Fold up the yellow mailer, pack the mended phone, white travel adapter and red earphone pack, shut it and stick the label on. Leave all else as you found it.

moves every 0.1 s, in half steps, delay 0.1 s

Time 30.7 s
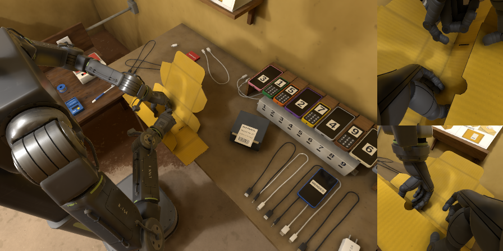C556 R460689380504588548552458574029t512511590i513569592m506536563r492534556l482533550e457653268 L452698401492600503402492483030t513482605i518440605m503439606r490439602l477437592e368643432

R472488474t499499500e488492474 Le507500498
R471492473502498501500
R474496478t500499500
hold
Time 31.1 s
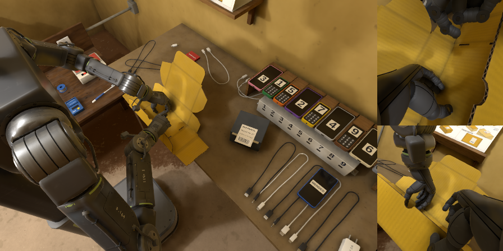C556 R455687375503588548552458574030t512510591i513569592m506536563r492534556l482533550e456652264 L452699401492600503402492483030t513482605i518440605m503440606r490439602l477437592e368642432

hold
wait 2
Lm501500500
Rt501500500
Lm500499500
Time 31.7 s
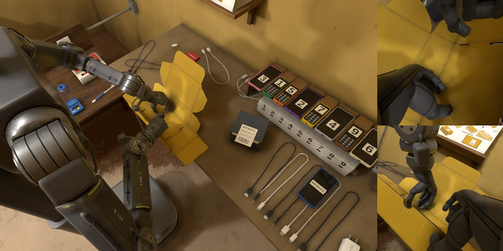C556 R453687374503588548552457574030t512510591i513569592m506536563r492534556l482533550e454651262 L452699401492600503402492483030t513482605i518440605m504440605r490439602l477437592e368642433

hold
R507504504 Li502478501
hold
hold
hold
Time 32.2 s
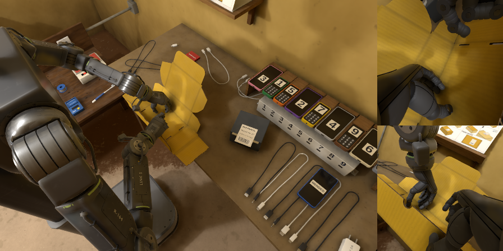C556 R454687374503588548552457574031t513509591i513569592m506536563r492534556l482533550e454651262 L452698401492600503402492483030t513482605i518440605m503439605r490439602l477437592e368642433

hold
Rt500500501i500501502m500500501
Rt501497506i500506508m499502511r500500503l500499501
Rt499491511i502513512m498513530r499503524l501498514
R505502504t498484511i503517509m498540539r497526544l499510533 Li502477500
Rt498485506i504512504m499549529r498552540l495539538
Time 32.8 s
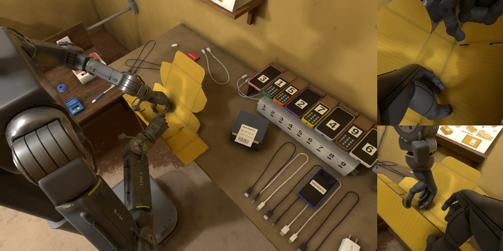C556 R454687374503588548552457574039t514505597i513576600m505538576r492532563l482531554e454651262 L452698401492600503402492483030t513482605i518440605m503439605r490439602l477437592e368642433

Rt498490502i504505501m500539512r499552521l493555520
Rt501497500i502502500m500517501r500528504l494544502
Rt502498500m500507500r500511499l499519495 Li503477500
Rt501500500r500505499l501505498
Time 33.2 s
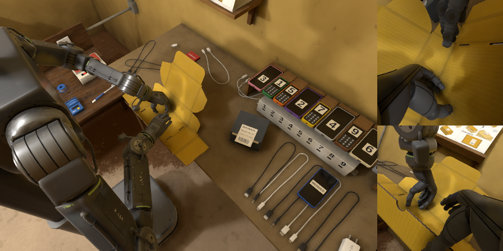C556 R454687374503588548552457574081t512489603i517589604m503586605r490585603l476581589e455651262 L452698401492600503402492483030t513482605i517440605m503439605r490439602l477437592e368642433

R506500502t502500500
R511486509t499500500
R517474514499498502500l500502499 Li502476499
R515478513487492503500
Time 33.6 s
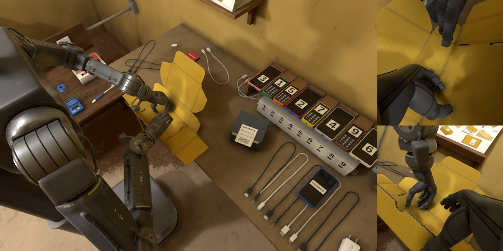C556 R454687374503588548552457574081t514489603i517589604m503589606r489589602l477586587e455651262 L452698401492600503402492483030t513482605i518440605m503439605r490439602l477437592e368642433

R509494508475484505500
R502510501466476506500t500502501 L497528500
R497522497461472506500
R494526495458472507500t499502501
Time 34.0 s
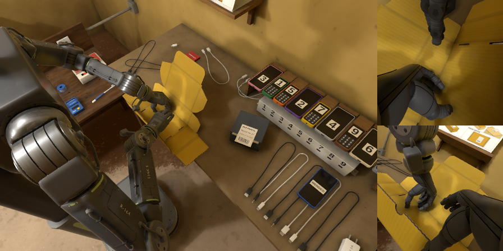C556 R455685375499592540548465581081t513488603i517589604m503589606r489590602l477588586e463649266 L452699401492600503402492483030t513482605i518439604m503439605r490439602l477437592e368642433

R492528494457472508500 Li502477501
R494528495456472505500 Li502478501
R498528496458470504500
R503526497457470501500 Li502479501
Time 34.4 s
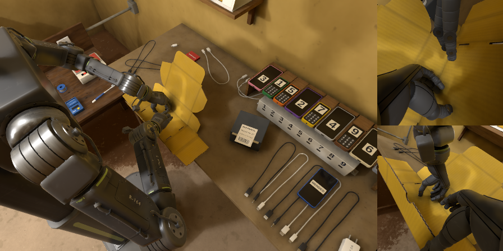C556 R453689374492598518536486592081t513490603i517589604m503589606r489590602l477588586e473647272 L452699401492600503402492483030t513482605i518439604m503439605r490439602l477437592e368642433

R507524498459470499500
R511522499459470499500
R512524502460470498500 Li502480501
R512528502470476498500
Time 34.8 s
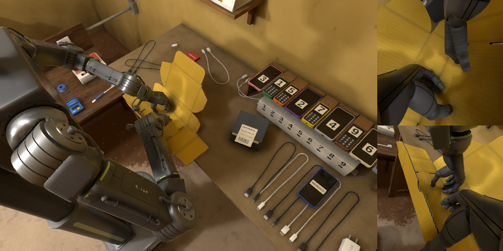C556 R453693372491599494520507598081t513490603i517589604m503589606r489590602l477588586e479645281 L452699401492600503402492483030t513482605i518439604m503439605r490439602l477437592e368642433

R509532502
R506536502 Li502481502
R504536501497498500500e499502507
R503532500t499501500e499502504
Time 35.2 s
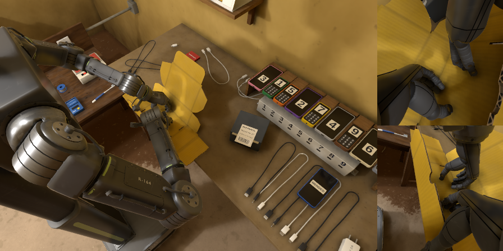C556 R455696372493598481510519598081t513489603i517589604m503589605r489590602l477588586e481644287 L452699401492600503402492483030t513482605i518440605m503440605r490439602l477437592e368642433

R504530498m500503501e499502504
Re497504503
Li502482500
Rm501505502
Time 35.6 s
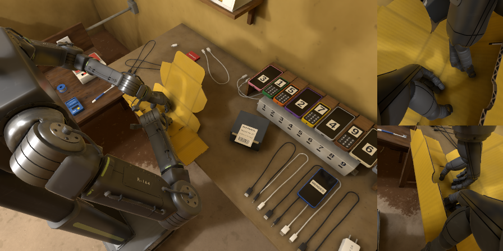C556 R454697373495599484510516598081t512490603i517589604m503587603r489590602l477588586e481644287 L452698401492600503402493483031t513482605i517439606m503439605r490439602l477437592e368642433

Rm501505503 Li503483500
Rm501506503
Rt500501500m500507503 Li503483501
Rm500508503
Rt500501500m500509502
Rt500501500m500510502
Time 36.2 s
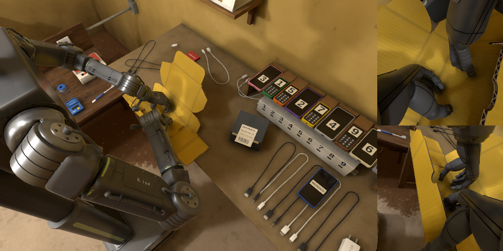C556 R455697373495599485510515598081t512491603i517589604m503586605r489590602l477588586e481644286 L452699401492600503402493483031t513482605i517439605m503439605r490439602l477437592e368642433

R504528495488500505500t500502500m500511501 Li503484502
Rt500502500
Rm500512500
Rt500502500m501512500 Li503484501
Rm501512500
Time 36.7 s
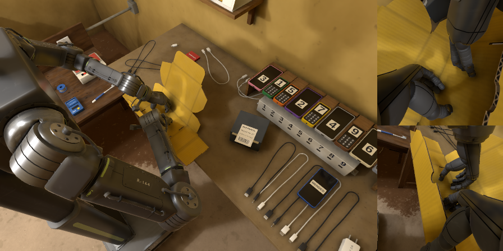C556 R454697372495599485510515598081t513494603i517589604m503587606r489590602l477588586e481644286 L452698401492600503402493483031t513482605i517439606m503439605r490439602l477437592e368642433

hold
Rm501513499 Li503484501
hold
Rm501514499 L497526503
R501532498 L491506505
R498534496 L480484512499500507500
Rm501514498 L466470534491494505500i503486501
Rm501515498 L454460558482488503500i502493500
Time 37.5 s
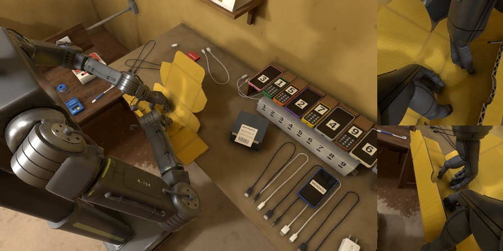C556 R454697372495599486510515598081t513494603i517589604m503587605r489590602l477588586e481644286 L450697401490599503402491482036t513482605i520427607m503439605r490439602l477437592e367642433

L442464579473480501500i498510499
L436474592467476499500i497514499
L434484598464474499500i498512499
L434486604463474498500i499506499
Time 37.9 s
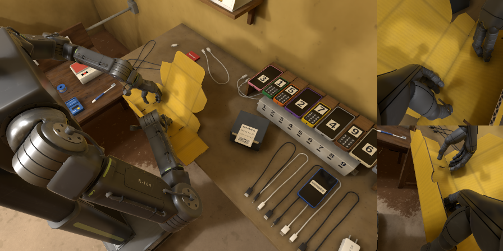C556 R454697372495599486511515598081t513494603i517589604m503588604r489590602l477588586e481644286 L441692412491599488404488474032t513482605i518436606m503439605r490439602l477437592e356635439

L434488604462474499500
L437488604463472498500
Rm502514499 L459494602464472499500
L489500600464470499500e486464514
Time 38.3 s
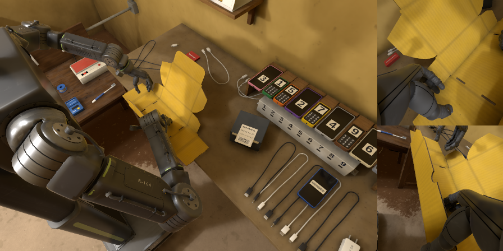C556 R454697372495599486511515598081t513494603i517589604m503588604r489590602l477588586e481644286 L430689429495594465409481463031t513482605i518440605m503439605r490439602l477437592e340621444

L534510594467470499500
Rt500500501m503513500 L564516582470472498500
L562516557479480500500
L541512535487488500500
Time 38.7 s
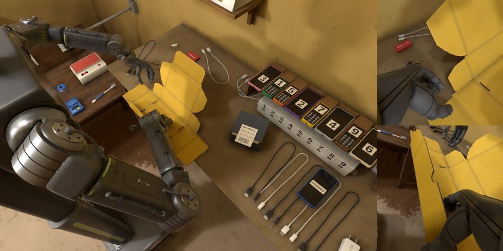C556 R454697372495599486511515598081t513494603i517589604m503588605r489590602l477588586e481644286 L435690440501587451415476454031t513482605i518440605m503439605r490439602l477437592e343621445

hold
Rt500500499 L508504506
hold
hold
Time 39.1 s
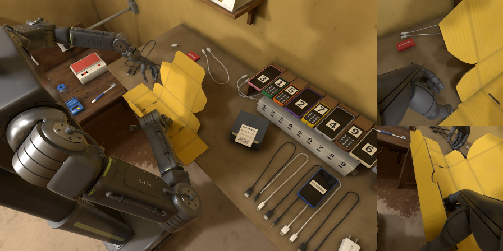C556 R454697372495599486511514598081t513494603i517589604m503588605r489590602l477588586e481644286 L438691443503585448416474452031t513482605i518440605m503439605r490439602l477437592e348623445

Rt500501500
Rt500501501
Rm503514499 L503504503
L503506505
L503508505
hold
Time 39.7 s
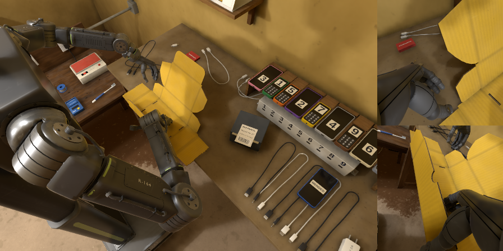C556 R454697372495599486511514598081t514494604i517589604m503588604r489590602l477588586e481644286 L438691443503585448416474452031t513482605i518440605m503439605r490439602l477437592e348623445

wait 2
Rt500500499
hold
L502502504
Rt499499500
Rm503513500
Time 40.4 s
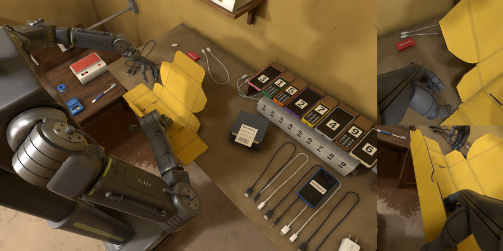C556 R454697372495599486511514598081t514493603i517589604m503588604r489590602l477588586e481644286 L438692443503585448416474452031t513482605i518440605m503439605r490439602l477437592e348623445

L508504491
L521508463
L523510444
L509502442503500500500
L492494454506500500500
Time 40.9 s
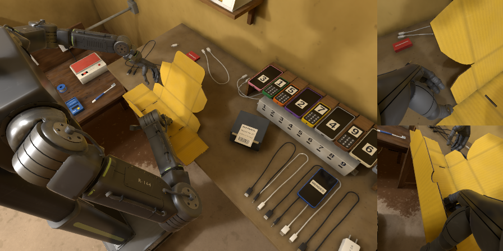C556 R454697372495599486511514598081t513493603i517589604m503588605r489590602l477588586e481644286 L440692439503585448416474452031t513482605i518440605m503439605r490439602l477437592e349625445

L480488462508502499500
L477486462510502498500
L478484458511502496500
Rt499501500 L483486452514502496500
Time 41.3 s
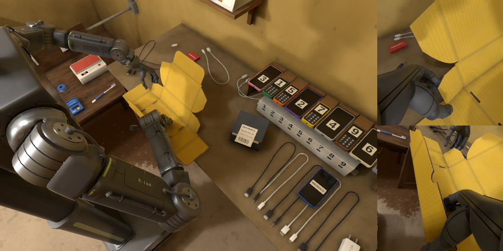C556 R454697372495599486511514598081t513493603i517589604m503587605r489590602l477588586e481644286 L438691431504588452416477451031t513482605i517438605m503439605r490439602l477437592e344624444

L489490444514504496500
L499496439515504494500
Rt499500500 L510504438515504494500i500502500
L522510440517502496500
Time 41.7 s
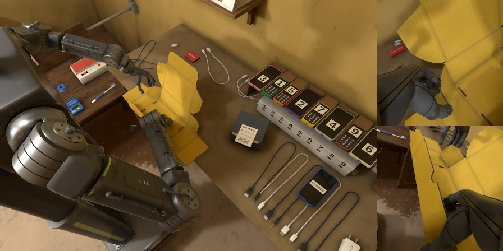C556 R454697372495599486511514598081t513494603i517589604m503587605r489590602l477588586e481644286 L436689422505591460415483451031t513482605i517439605m503439605r490439602l477437592e342626442

L534516447518500494500i501501500e528546479
L542520457520496488500
L547522466523492482500
L547524474523488475500
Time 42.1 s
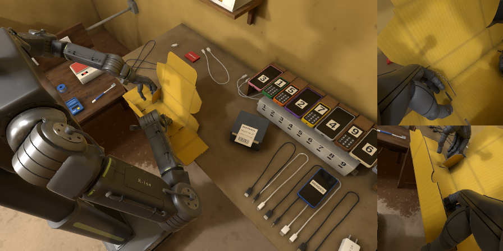C556 R454697372495599486511514598081t513493603i517589604m503588605r489590602l477588586e481644286 L440691415508594468414490449030t513482605i518440605m503439605r490439602l477437592e345632439

L548526483527484471500
L535518490523486472500i500499500
L511498496513492482500
Rt500501500 L489478501502502494500
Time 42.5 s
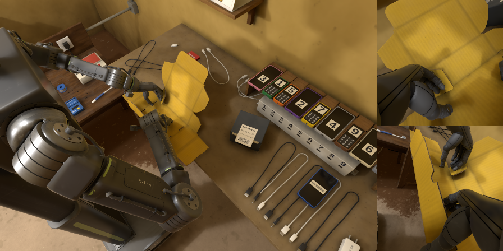C556 R454697372495599486511514598081t513493603i517589604m503588605r489590602l477588586e481644286 L447694412523596482418509444030t513482605i518441605m503440605r490439602l477437592e347641432

L475464508493510505500i500498500
L472456515489514509500
L469452521489514509500
L468450528495508503500
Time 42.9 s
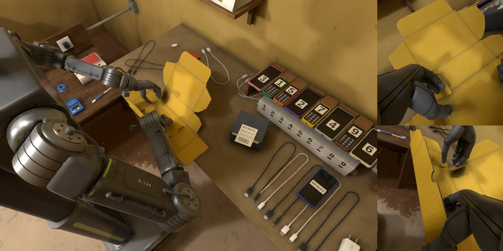C556 R454697372495599486511514598081t513494603i517589604m503588604r489590602l477588586e481644286 L444690412524595481417510446030t513482605i518440605m503439605r490439602l477437592e344638434

L468450536500502497500
L470452545505496488500
L474454553507492485500e452448514
Rt501500500 L479462550507492485500
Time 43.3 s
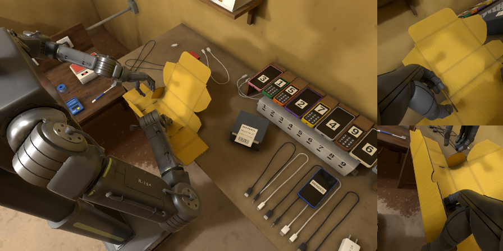C556 R454697372495599486511514598081t513494603i517589604m503588605r489590602l477588586e481644286 L439681416524595479415510448031t513482605i518439605m503439605r490439602l477437592e338630438

L488476537506494490500
hold
hold
hold
